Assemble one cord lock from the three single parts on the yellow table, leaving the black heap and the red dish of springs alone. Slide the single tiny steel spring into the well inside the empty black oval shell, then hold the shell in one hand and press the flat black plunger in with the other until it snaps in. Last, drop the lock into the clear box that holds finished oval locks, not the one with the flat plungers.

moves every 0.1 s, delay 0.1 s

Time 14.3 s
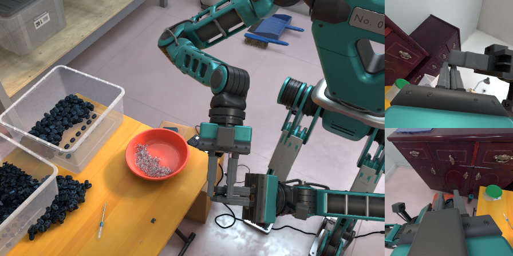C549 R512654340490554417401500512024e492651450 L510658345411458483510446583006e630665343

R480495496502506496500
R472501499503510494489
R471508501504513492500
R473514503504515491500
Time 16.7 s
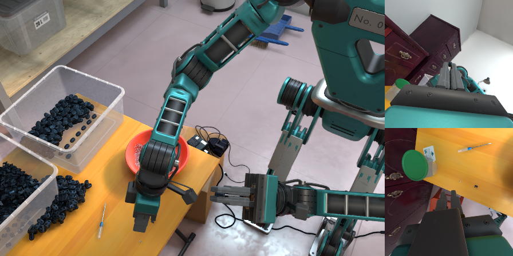C549 R469707352477596481504520598013e500660434 L510658345411458483510446583006e630665343

R491527507504515491500
R493528506505516491500
R493528505505516491500
R494528505504515491500
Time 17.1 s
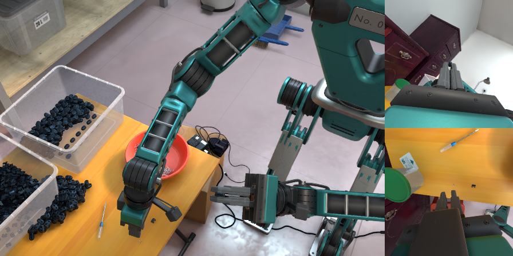C549 R466720355488599492530511595013e501659428 L510659345411458483510446583006e630665343

R495528506504516491500
R497527505504513493500
R498524503503508496500
R499517502501504498500
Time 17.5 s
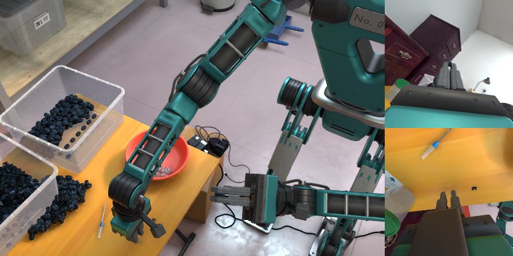C549 R464732357499600499549501587013e503657417 L510659345411458483510446583006e630665343

R499507501
hold
hold
hold
R500505502501503500500
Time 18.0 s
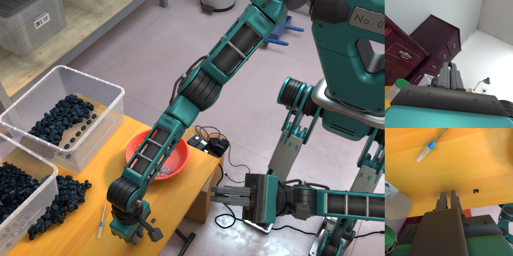C549 R463735357500600500551500586013e504655413 L510659345411458483510446583006e630665343

R499509503501505500500
R499508502
R500505501
R500503500500501500500
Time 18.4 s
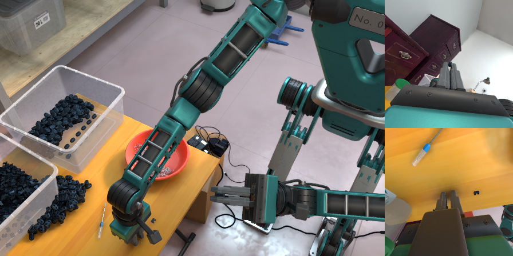C549 R463738358500600501555499584013e505655412 L510659345411458483510446583006e630665343

hold
hold
hold
R500501501500500500487
hold
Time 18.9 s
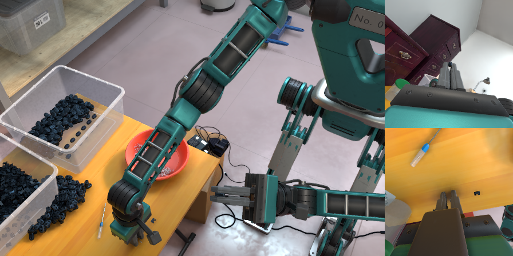C549 R463738358500600501556499583013e505654411 L510658345411458483510446583006e630665343

hold
hold
hold
R500501500
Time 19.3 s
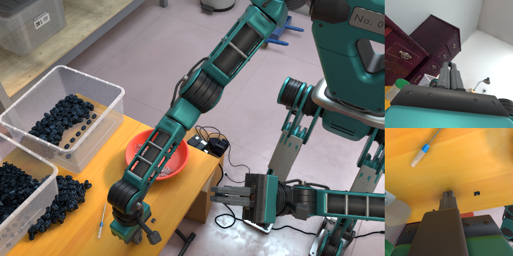C549 R463738358500600500556500583001e505655411 L510658345411458483510446583006e630665343

hold
hold
hold
R501490499498495503500
R501477498497491505500
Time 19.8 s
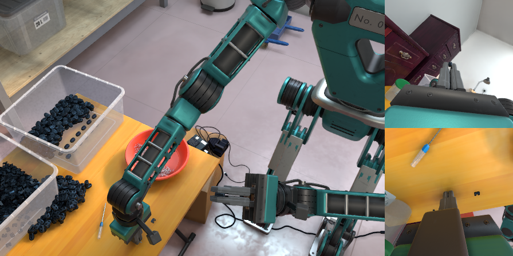C549 R463738358500600501556499583001e505654411 L510658345411458483510446583006e630665343

R503471497497488507500
R505471495496485508500
R506472496496484509500
R507471495496484509500
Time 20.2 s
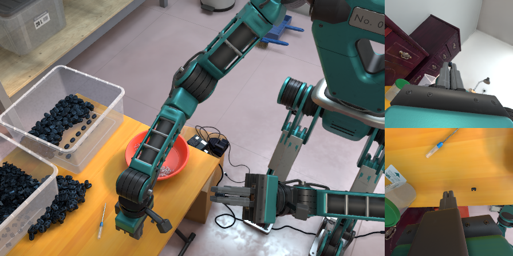C549 R464727357490599495540509591001e502659425 L510659345411458483510446583006e630665343

R509472494496484509500
R509472493496484509500
R509473493496484509500
R510473493496484508500
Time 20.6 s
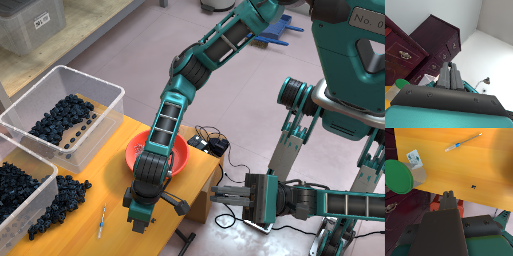C549 R468714354478596485514519597001e499658434 L510659345411458483510446583006e630665343

R511473493496485508500
R511473493496485509500
R512473493496484509500
R513474492496484509500
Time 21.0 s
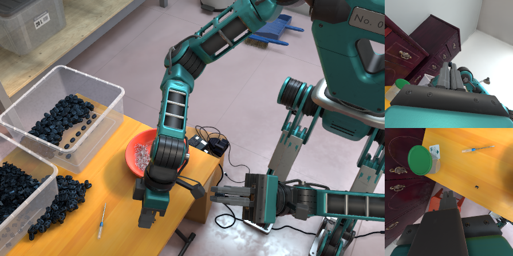C549 R473702351471592473488524596001e496656439 L510659345411458483510446583006e630665343

R513474492496484509500
R513473493495484509500
R514474493495485508500
R514475493496485508500e496495505
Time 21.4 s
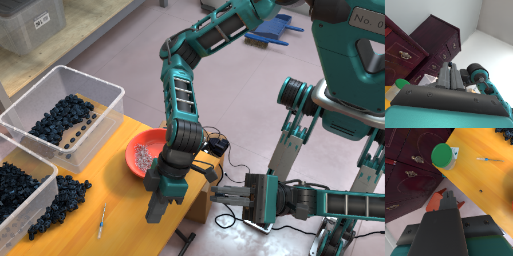C549 R478690348466585459462527588001e493652443 L510659345411458483510446583006e630665343

R514474492496484509500e497496504
R515474493496484509500
R515475493496484509500
R516476493496484509500
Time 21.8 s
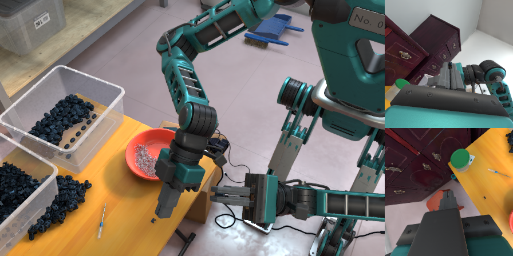C549 R485679345467578447438525575001e491650446 L510658345411458483510446583006e630665343

R517475493496485509500
R517475493495485509500
R517476493496484509500
R518476494496484509500
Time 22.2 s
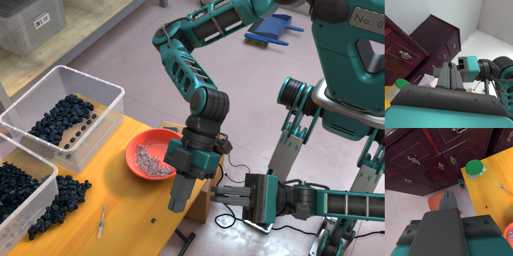C549 R492668342470569434420519556001e488646447 L510659345411458483510446583006e630665343

R519477494496484508500
R520478494496484508500
R520478495495484509500
R521479496495485509500
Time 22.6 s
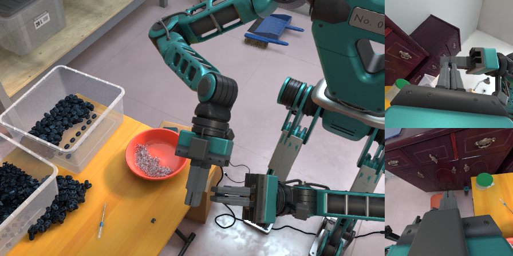C549 R501658339479562424406510534001e486642447 L510659345411458483510446583006e630665343

R522483498496486508500
R522488500497488507500
R515496503498493504500
R509502504
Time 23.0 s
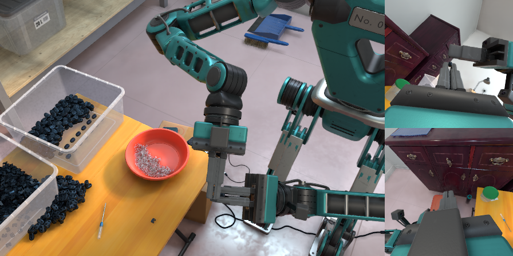C549 R510650338488555417401499513001e485640447 L510659345411458483510446583006e630665343

R504503503
hold
hold
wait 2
R500502501
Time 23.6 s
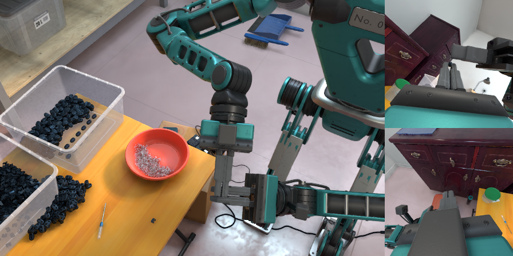C549 R512651339490554417401498511001e485640448 L510659345411458483510446583006e630665343

R500503502
R500503502
R500503502
R500503502
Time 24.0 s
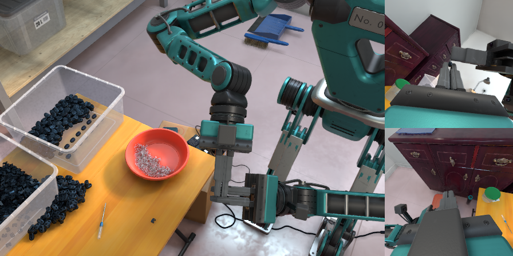C549 R512652340489554417401498511001e485640449 L510659345411458483510446583006e630665343

R500502501
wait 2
R500500500500500500510
R500500500500500500507
hold
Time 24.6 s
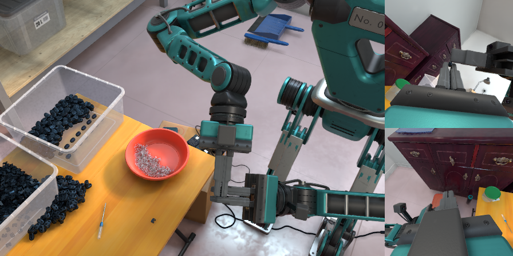C549 R512653340489554417401498511001e485640450 L510659345411458483510446583006e630665343

hold
R500498498
R500493495
R493492495501502499500
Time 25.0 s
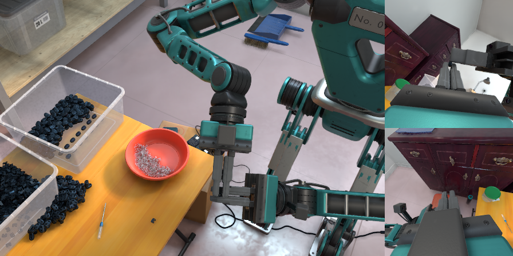C549 R512653340489554417401498511006e485640449 L510659345411458483510446583006e630665343

R479496498502506497500
R471502502503510494516
R471509505504513492500
R475516508504515491500
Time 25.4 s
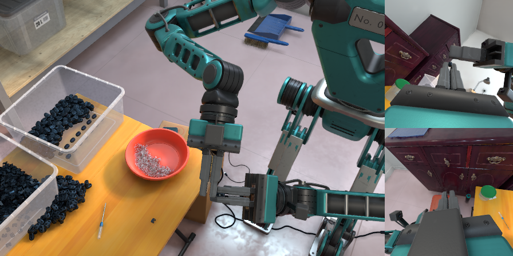C549 R505651339485557419402503520007e485638449 L510659345411458483510446583006e630665343

R477519509505516491500
R479521510505516491500
R481523511504516491500e505509503
R483524512504517491500
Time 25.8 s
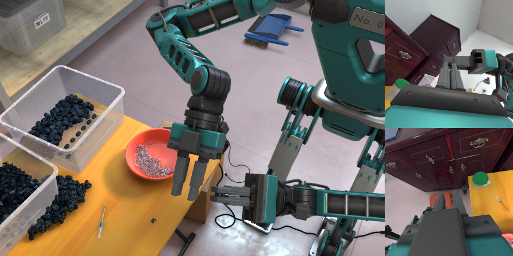C549 R495659343476565428410514542022e485640451 L510659345411458483510446583006e630665343

R485525511505516491500
R485525511505516491500
R486526512505516491500
R487526512505516491500
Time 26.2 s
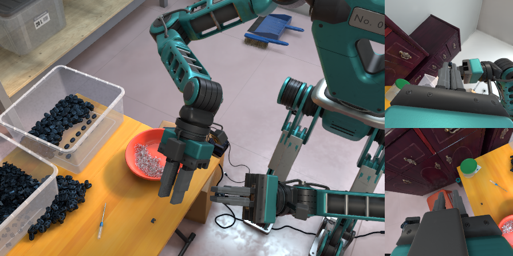C549 R488670348469573440426522564022e487643452 L510658345411458483510446583006e630665343

R488526511504516491500
R489527512504516491500
R490526512505516491500
R490527513505516491500
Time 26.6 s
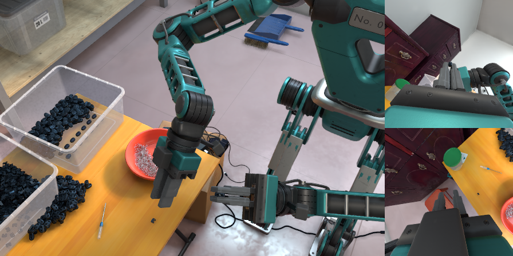C549 R482681353467581452448526581022e489646452 L510659345411458483510446583006e630665343

R490527512505516491500
R491527512505516491500
R491527512504516491500
R492528512504516491500
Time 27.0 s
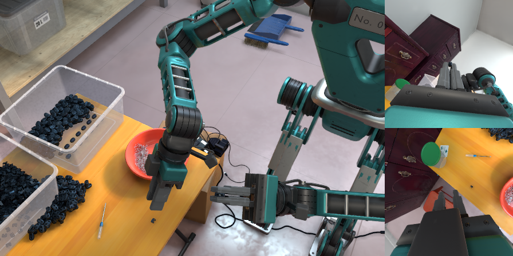C549 R478693359469589467473525593022e491650450 L510659345411458483510446583006e630665343

R492528512505515491500e507510496
R493527512505515491500e508510495
R494528512504516491500
R494528511504516491500
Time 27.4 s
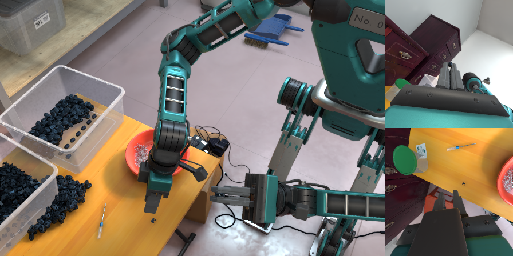C549 R474705364476595480499521598022e494654449 L510659345411458483510446583006e630665343

R494528511505516491500
R495528511505516491500
R495528510504516491500
R496528509504516491500
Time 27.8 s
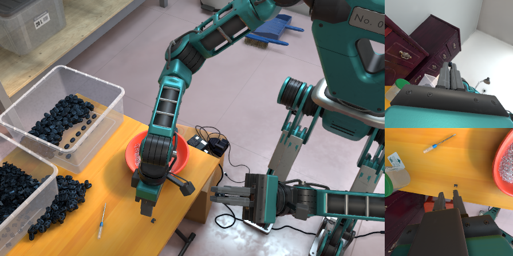C549 R472718369486599491526512596022e496657445 L510659345411458483510446583006e630665343

R496528509504516491500
R497527507504513493500
R499524505503508495500
R500517503501504498500
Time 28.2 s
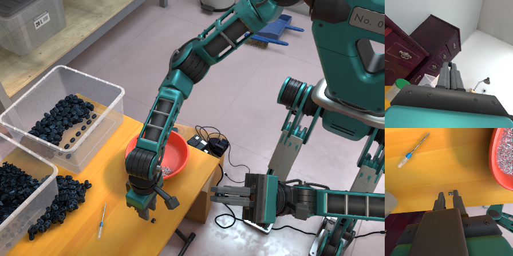C549 R470731373498600499548502588022e499659440 L510659345411458483510446583006e630665343

hold
R500502500500500500500
hold
hold
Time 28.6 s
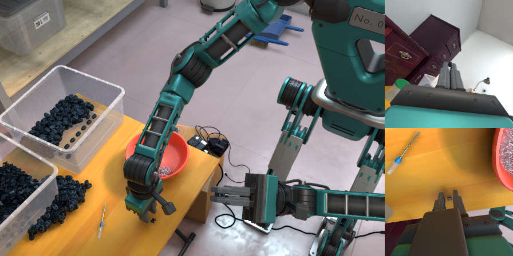C549 R470735374500600500551500586022e500660438 L510659345411458483510446583006e630665343

R500504499
R500508498500499500500
R500508498
R500506500
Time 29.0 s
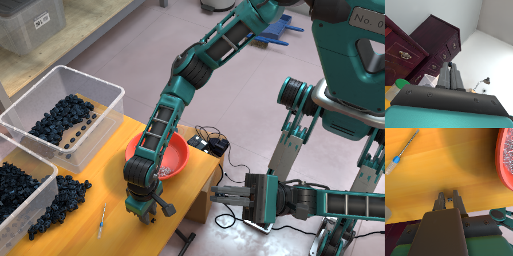C549 R470737373500600500551500586022e501661437 L510659345411458483510446583006e630665343

hold
hold
hold
hold
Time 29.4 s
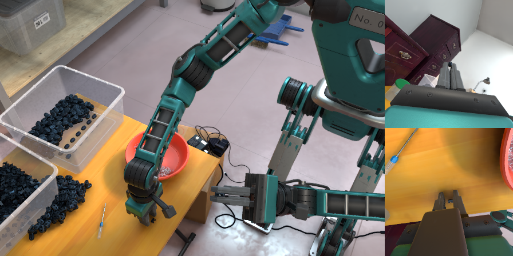C549 R470738373500600500551500586023e501661436 L510658345411458483510446583006e630665343

R500501500500500500478
hold
hold
hold
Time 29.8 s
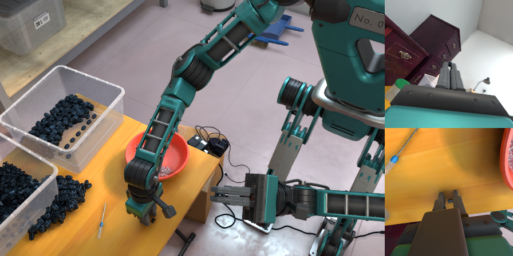C549 R470738373500600500551500586019e501661436 L510658345411458483510446583006e630665343

hold
hold
hold
hold
R501488499499496502500e499501508
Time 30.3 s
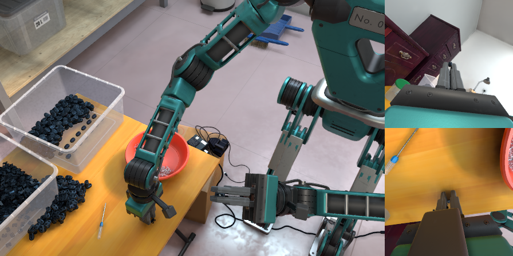C549 R470738373500600500551500586012e501661436 L510658345411458483510446583006e630665343

R502476497498491504500
R502469495496487506500
R504469493496485507500
R505470492496484508500
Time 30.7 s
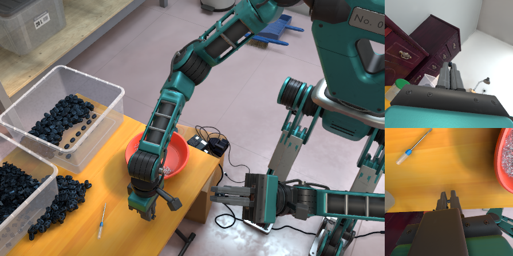C549 R471730372494600496540506592012e499660442 L510659345411458483510446583006e630665343

R506470491496483508500
R507470490496483508500
R508471490495484508500e495494509
R509471489495484508500
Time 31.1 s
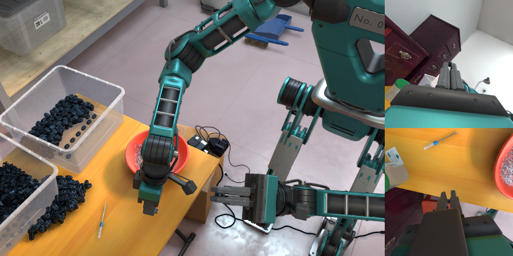C549 R474716368484598488514515598012e495656447 L510658345411458483510446583006e630665343

R509471489496484508500
R510471488496484508500
R511472487495484508500
R511472487495484508500
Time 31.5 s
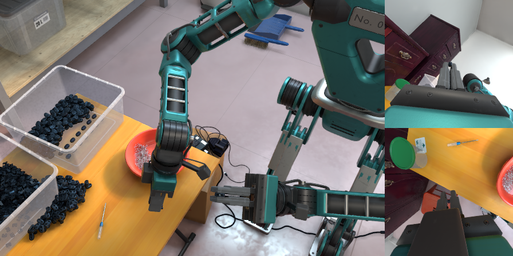C549 R478703363476594476488521597012e493653450 L510659345411458483510446583006e630665343

R511472488496484507500
R512472488496484508500
R513473487496484508500
R513473487496484508500e497496499
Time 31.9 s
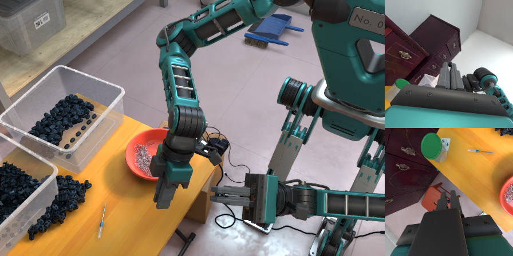C549 R483691358472589463462525589012e490649451 L510659345411458483510446583006e630665343

R512472487495484508500
R513473487495483508500
R514474487496483508500
R515474487496484508500
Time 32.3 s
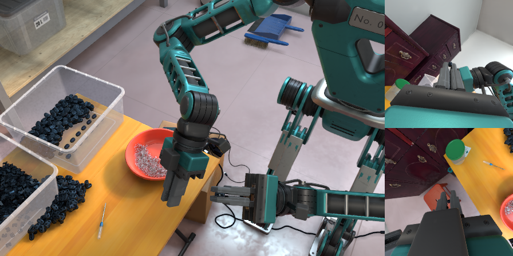C549 R489679352472582451438524575012e489646450 L510659345411458483510446583006e630665343

R515474487495484507500
R516474488495484507500
R516474488496484508500
R517475487496484508500
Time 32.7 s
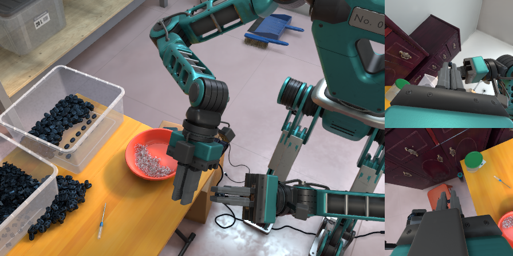C549 R495667346477576439419520555012e487643448 L510659345411458483510446583006e630665343

R518475487495484508500
R519476488495483508500
R519477489496484508500
R520481491496486507500
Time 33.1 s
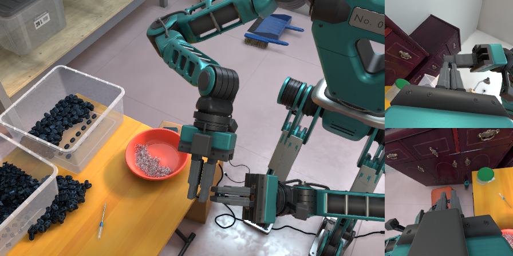C549 R503656341484569429406511532012e485640445 L510659345411458483510446583006e630665343

R520485493496488506500
R515494498498493503500
R510502502
R505504502e502505501
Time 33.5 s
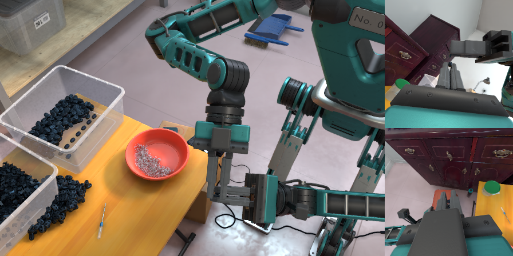C549 R511650338490564424401504515012e485639442 L510659345411458483510446583006e630665343

R501502501500500500500e502504501
hold
hold
R500501500
